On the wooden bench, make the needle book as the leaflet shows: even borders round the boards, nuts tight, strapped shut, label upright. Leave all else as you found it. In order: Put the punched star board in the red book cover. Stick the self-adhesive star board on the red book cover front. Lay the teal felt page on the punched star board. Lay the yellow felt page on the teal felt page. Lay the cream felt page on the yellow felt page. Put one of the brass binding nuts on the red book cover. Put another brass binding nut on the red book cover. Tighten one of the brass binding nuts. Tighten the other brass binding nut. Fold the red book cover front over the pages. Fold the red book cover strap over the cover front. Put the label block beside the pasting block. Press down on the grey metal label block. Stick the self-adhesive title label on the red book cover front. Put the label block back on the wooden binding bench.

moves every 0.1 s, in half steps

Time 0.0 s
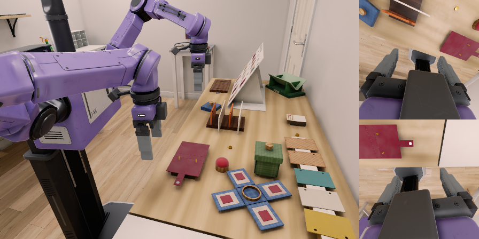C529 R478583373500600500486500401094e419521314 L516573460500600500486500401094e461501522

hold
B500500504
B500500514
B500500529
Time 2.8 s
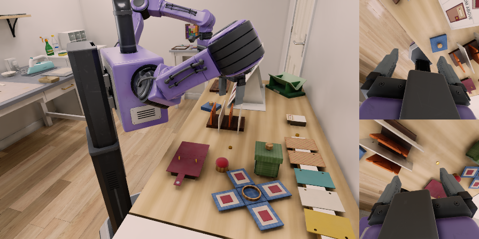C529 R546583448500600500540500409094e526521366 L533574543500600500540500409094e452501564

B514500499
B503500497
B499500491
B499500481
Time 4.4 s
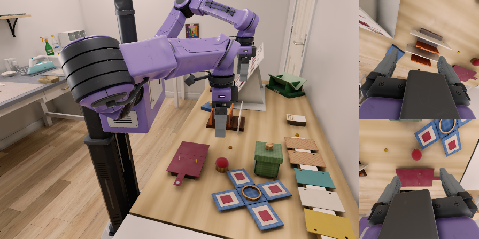C529 R524583392500600500483500401094e467521335 L565573478500600500484500401094e508501543

B500500418
B500500420
B500500423
B500500426
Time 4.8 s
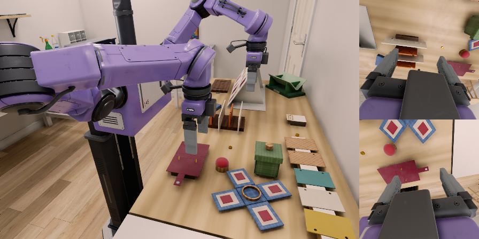C529 R506583375500600500461500408094e437521332 L565573449500600500461500408094e526501524

B500500431
B500500437
B500500443
B500500450
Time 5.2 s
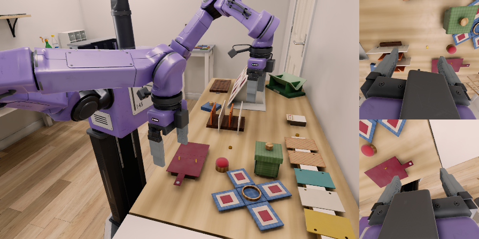C529 R489583364500600500444500417094e412521336 L561573426500600500444500417094e537501507

L501500501 B500500458
B500500467
R501500501 B500500475
L500500503 B500500484
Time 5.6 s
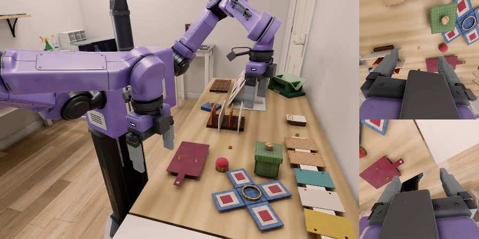C529 R480583361500600500437500423094e400521340 L558573415500600500437500422094e542501496

L502500504
R502500501
hold
hold
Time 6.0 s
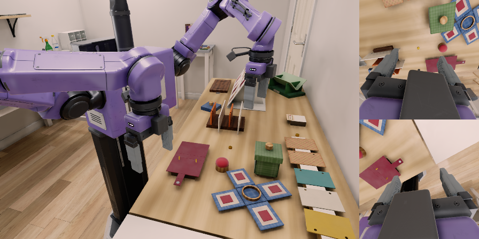C529 R480583361500600500436500423094e398521340 L558573415500600500436500423094e542501496

hold
hold
L512510494500496500483
L528520487500492500500
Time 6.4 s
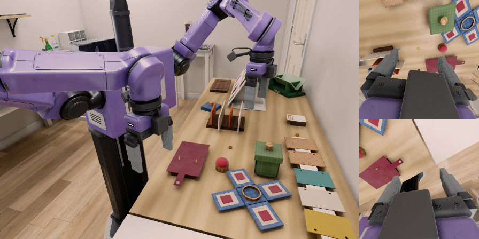C529 R480583361500600500436500423094e398521340 L558573415500600500437500422094e542501496

L549536477500486500500
L564548472500482500500
L577558464500476500500
L585564461498474499500e532544441
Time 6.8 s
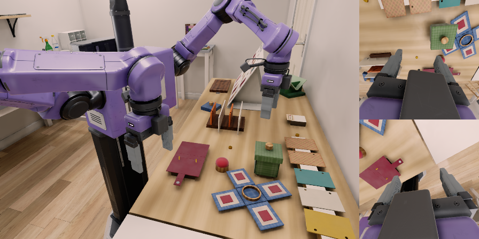C529 R480583361500600500436500423094e398521340 L570582409499600500447500415077e545505488

L592568458498472499500e534552435
L595570458498472499500e534560432
L596572457498472499500e527564427
L592572458500472497500e523570429
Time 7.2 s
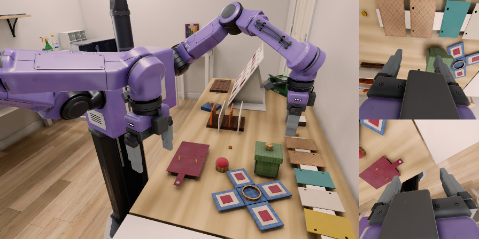C529 R480583361500600500436500423094e398521340 L584592403499600500459500409077e551515477

L580566464500476497500
L562560470498480499500
L541548481498488499500
L522536489
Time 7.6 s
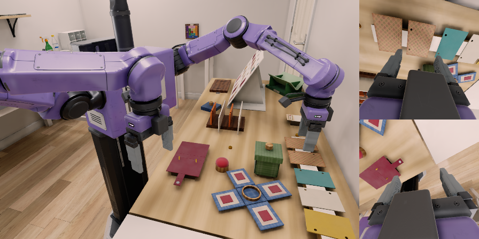C529 R480583360500600500436500423094e398521340 L596604397499600500471500404077e554526467

L508522496
hold
hold
hold
hold
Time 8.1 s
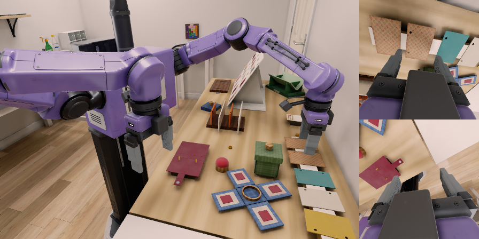C529 R480583361500600500436500423094e398521340 L596606397500600500471500404077e554527466

L506518499500498500500
L510536500
L514552501
L516554500
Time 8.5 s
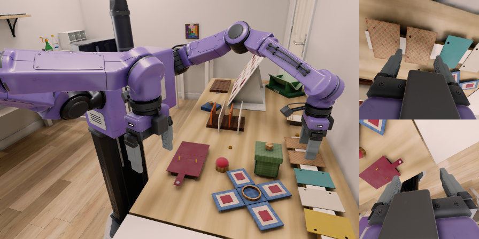C529 R480583360500600500436500423094e398521340 L598612397500600500472500404077e555530465

L511550499
L506542499
L503528500
L500518500
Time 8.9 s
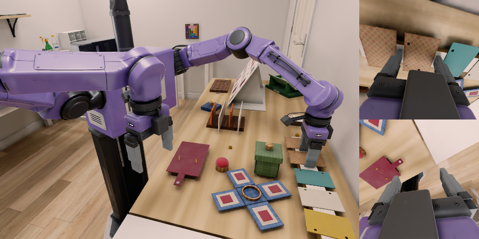C529 R480583360500600500436500423094e398521340 L599618397500600500472500404077e556535463

hold
hold
hold
L500506500500500500492
hold
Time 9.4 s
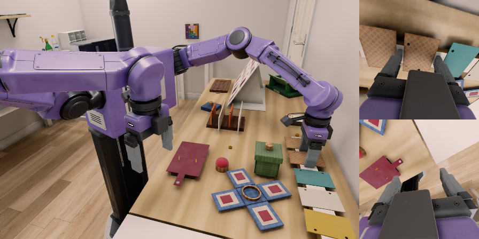C529 R479583361500600500436500423094e398521340 L599619397500600500472500404076e556535463

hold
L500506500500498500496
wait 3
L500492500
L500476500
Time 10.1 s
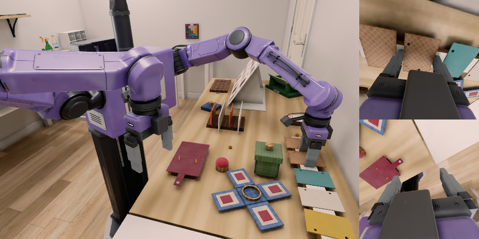C529 R479583361500600500436500423094e398521340 L599619397500600500473500404072e556535463

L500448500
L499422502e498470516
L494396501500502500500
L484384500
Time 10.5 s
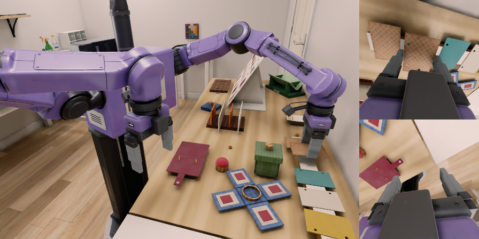C529 R480583360500600500436500423094e398521340 L599607397500600500473500404072e555529465

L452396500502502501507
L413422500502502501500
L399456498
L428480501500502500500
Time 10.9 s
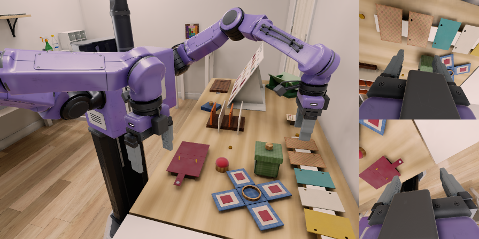C529 R480583360500600500436500423094e399521340 L588592397500600500472500404069e550517469

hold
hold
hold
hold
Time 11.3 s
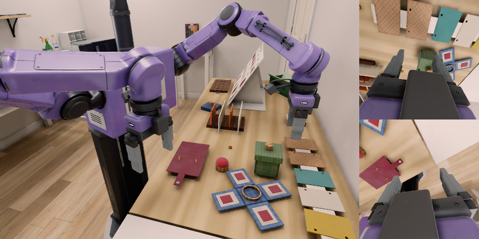C529 R480583361500600500436500423094e398521340 L584592397500600500471500404069e549515471

hold
L513512500500500500508
L530526498
L550546499500498500500
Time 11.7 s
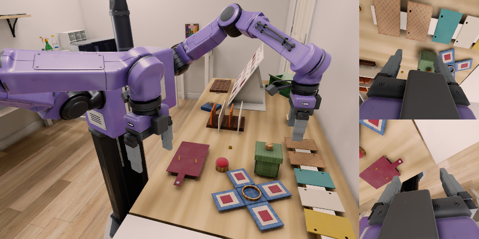C529 R479583361500600500436500423094e398521340 L584593397500600500471500404077e550517470

L564558497
L565564498500498500500
L558564498500498500500
L540554498
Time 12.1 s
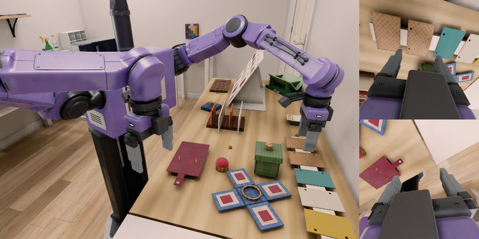C529 R480583361500600500436500423094e398521340 L596603396500600500472500404077e553526465

L521542499
L508524499
hold
hold
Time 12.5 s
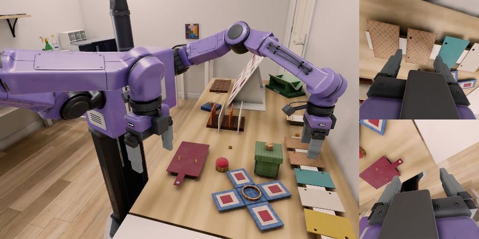C529 R480583360500600500436500423094e398521340 L598609396500600500473500404077e554530463

hold
L500512500
L502526501500498500500
L502540501
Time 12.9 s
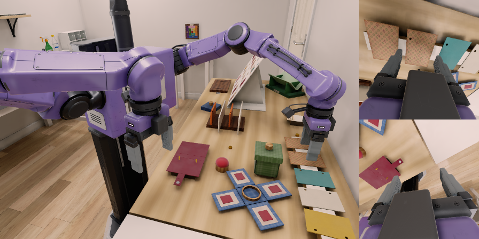C529 R480583361500600500436500423094e398521340 L599612396500600500473500404077e554531463

L503542500
L500540500
L500530500
L500522500
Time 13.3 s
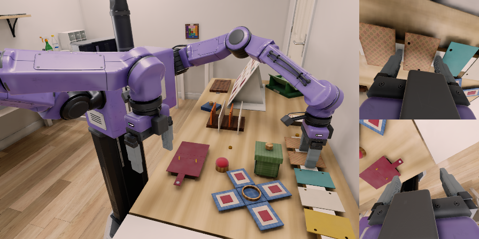C529 R480583360500600500436500423094e398521340 L599618396500600500474500404077e555534462

L500514500
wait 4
L500508500
hold
hold
hold
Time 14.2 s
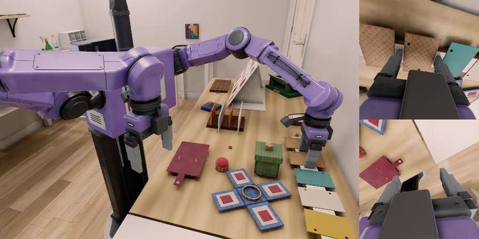C529 R479583361500600500436500423094e398521340 L599619396500600500474500404077e555535462

L500508500500500500492
hold
hold
L500508500500500500496
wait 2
L500496500e503500505
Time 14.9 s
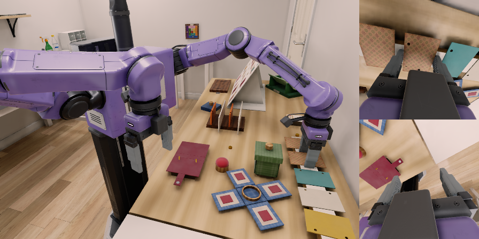C529 R479583361500600500436500423094e398521340 L599619396500600500473500404072e555535462

L500480500e503494505
L500454500e498480512
L500426500
L497400500
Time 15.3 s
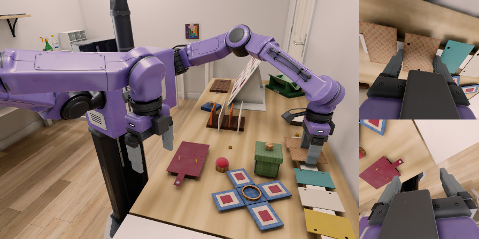C529 R480583360500600500436500423094e398521340 L599614396500600500473500404072e555532463

L490386497
L465394483502502501500
L435416466502504501500
L406448451e467460487
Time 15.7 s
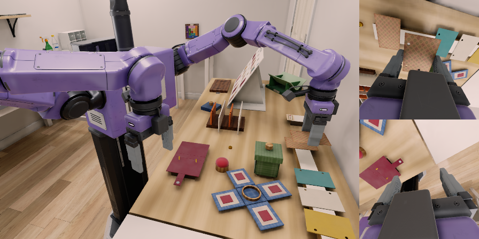C529 R480583361500600500436500423094e398521340 L594595394500600500473500404072e551523464

L390472445e465464483
L380490448500502500500e465468483
L378498457
L374500471499504502500
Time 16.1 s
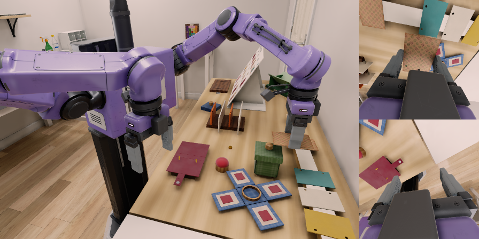C529 R480583360500600500436500423094e398521340 L574591385501600500471500404072e545517461

L372500490
L372500513
L373500531500502500500e466444529
L377502545
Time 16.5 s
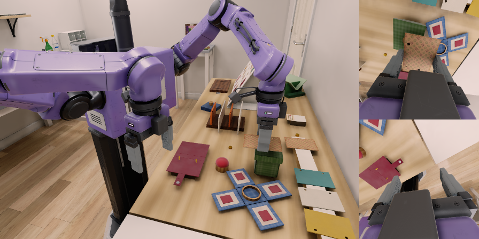C529 R480583360500600500436500423094e398521340 L553591385501600500470500405072e538508463

L379506552502502501500
L379514549
L377524542502504501500e460468514
L378536531e461478497
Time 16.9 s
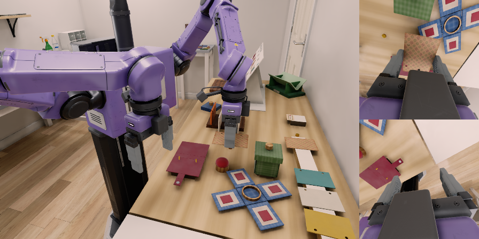C529 R480583361500600500436500423094e399521340 L532594393501600500469500405072e531500468

L380546519
L383556512
L388562505500502503500
L403560502
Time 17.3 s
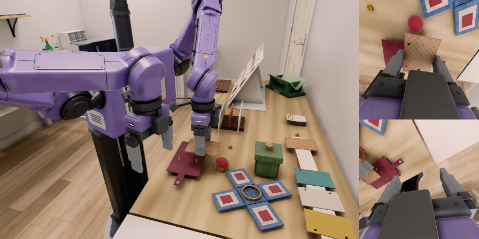C529 R480583361500600500436500423094e399521340 L511603396501600501468501405072e523498462

L423556500499502502500
L450546501
L473536502
L489522501
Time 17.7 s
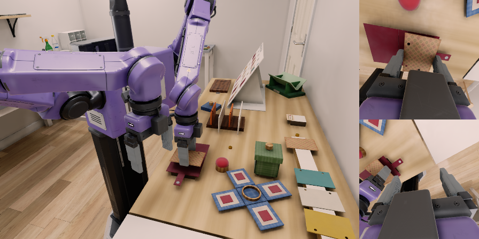C529 R480583360500600500436500423094e398521340 L501611396500600500467500406072e517500456

hold
hold
L500500500
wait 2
L497508498
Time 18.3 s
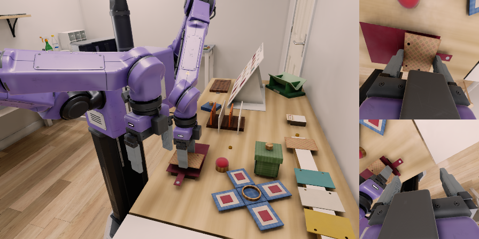C529 R480583361500600500436500423094e398521340 L501612396500600500467500406072e517500455

L493516497500498500500e500510487
L493522497
L493524497500498500500
L496522499
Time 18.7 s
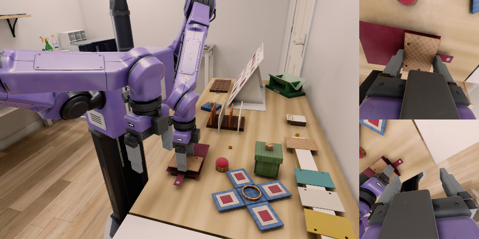C529 R480583360500600500436500423094e398521340 L499616395500600500468500405072e517502453

L497520500
L500514500
L500510500
hold
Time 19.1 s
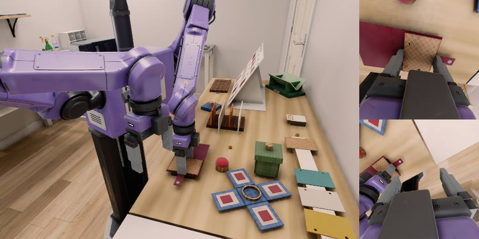C529 R480583360500600500436500423094e398521340 L499618395500600500468500405072e516503451

hold
hold
L502500501500500500510
L502500501500500500507
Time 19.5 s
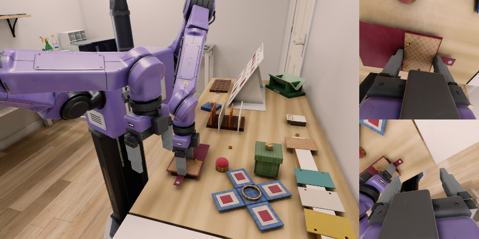C529 R480583360500600500436500423094e398521340 L499619395500600500468500405082e516503451

hold
L500500500
hold
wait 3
L502480501
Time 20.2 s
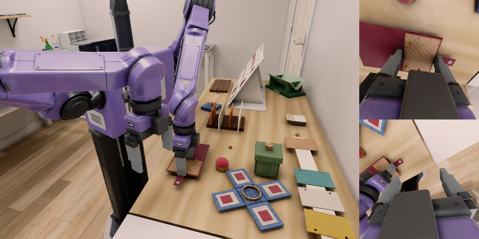C529 R480583360500600500436500423094e398521340 L499619395500600500468500405079e516503451

L507462503
L530448517
L555450534500498500500
L585460550e552476572
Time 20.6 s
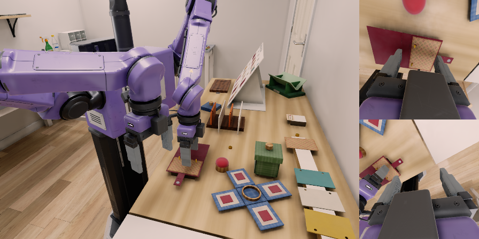C529 R479583360500600500436500423094e398521340 L505611399500600500469500405079e518499457

L607474562e561484577
L617486568e564492580
L620494571500498500500e560498579
L620496571e554502579
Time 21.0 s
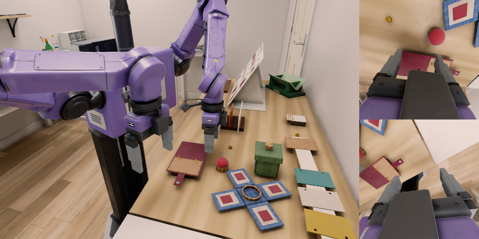C529 R480583361500600500436500423094e398521340 L525608410500600499469499405079e529497471

L622496569e551506577
L625496561501498498500e549514573
L630496552
L634496538
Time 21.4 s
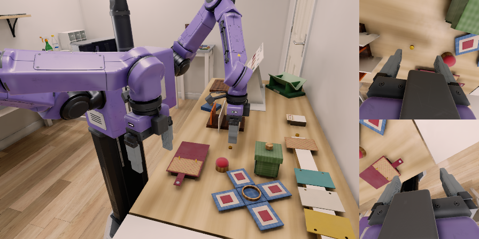C529 R480583361500600500436500423094e398521340 L543607419500600499470499405079e538499484

L638496526503498500500
L641496510
L641496500501498498500e547544505
L643496491e545548495
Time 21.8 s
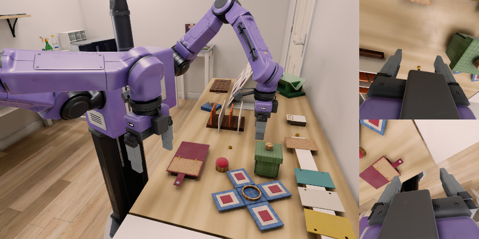C529 R480583360500600500436500423094e398521340 L570606422499600500471500404079e546505489

L641496487500498497500e544552487
L642496486
L638498485500498500500
L624502486
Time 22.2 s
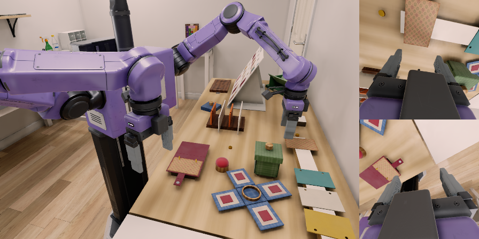C529 R480583361500600500436500423094e398521340 L593606420499600500472500404079e553515485

L601508489500498497500
L569516491500498497500
L541520494
L518516497
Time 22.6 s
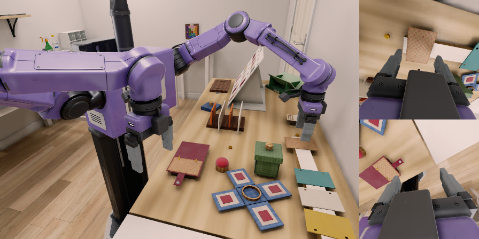C529 R480583361500600500436500423094e398521340 L605608418499600500473500404079e557522480

hold
L501502498
hold
hold
L500514500
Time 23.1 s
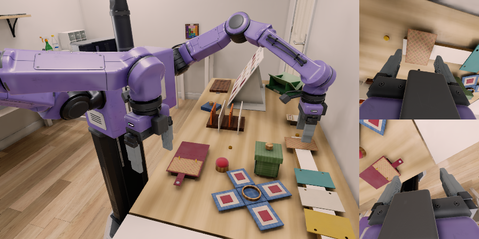C529 R480583361500600500436500423094e398521340 L605609418500600500473500404079e557523480

L498528499498502499500
L498540499
L500542500
L500538500e510520497
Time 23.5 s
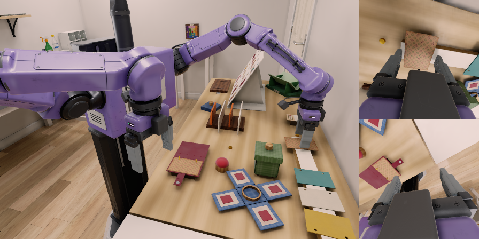C529 R480583361500600500436500423094e398521340 L605616418500600500472500404079e558525479

L500530500
L500522500
L500512500
hold
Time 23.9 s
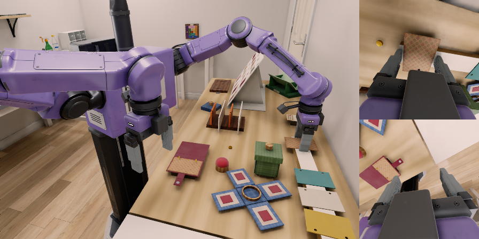C529 R479583361500600500436500423094e398520340 L605619418501600500472500404079e559527478

hold
hold
L499508502
L499510502
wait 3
L499510502500500500490
hold
hold
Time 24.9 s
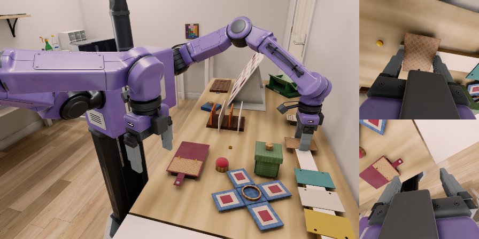C529 R479583361500600500436500423094e398521340 L605619418501600500472500404072e559527478

hold
hold
L500510500500500503496
hold
hold
L500510500500500500500
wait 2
L500498500
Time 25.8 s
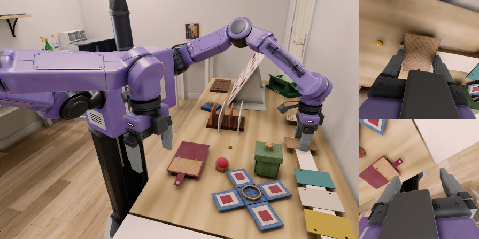C529 R479583361500600500436500423094e398521340 L605619418500600500472500404072e559528478

L497482500
L486462502
L466444504500502500500
L431448509
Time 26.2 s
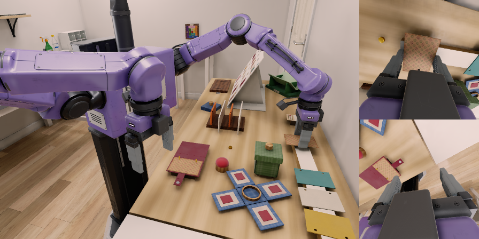C529 R480583360500600500436500423094e398521340 L603614418500600500472500404072e558523480

L402464511e472438539
L380482512e468440536
L373492511e465446528
L370498506e463450517
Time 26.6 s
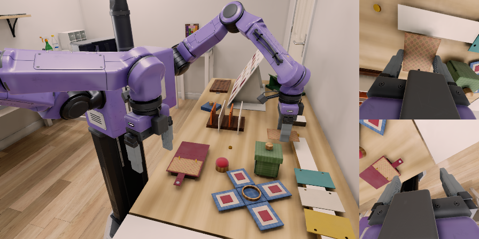C529 R480583361500600500436500423094e399521340 L585609420501600500471500404072e552513486

L369500503502502501500
L369500498
L370500496
L370500493499502502500
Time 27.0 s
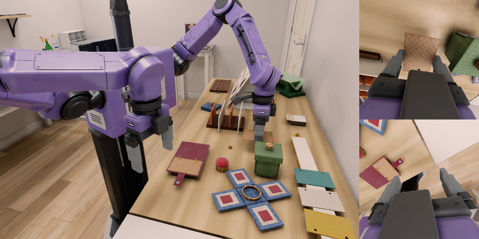C529 R480583361500600500436500423094e399521340 L563609420501600500471500404072e545505486

L370500493e457466483
L370500493e456470478
L370500493e453472473
L371500492502502501500e449472467
